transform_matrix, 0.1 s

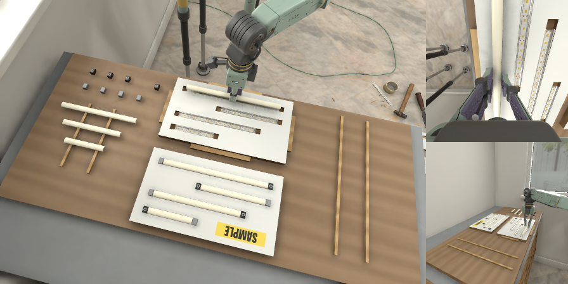R 535 195 63, 0 0 -100, 100 8 0, 16. Base. Camera 971 246 737, -36 -9 -93, -31 95 3
matrix: -0.081 0.997 -0.001 0.535 0.997 0.081 -0.001 0.195 -0.001 -0.001 -1.000 0.063; gripper: 0.016
base: 0.000 0.000 0.000

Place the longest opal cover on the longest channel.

matrix: -0.081 0.997 0.000 0.535 0.997 0.081 -0.001 0.195 -0.001 0.000 -1.000 0.057; gripper: 0.010
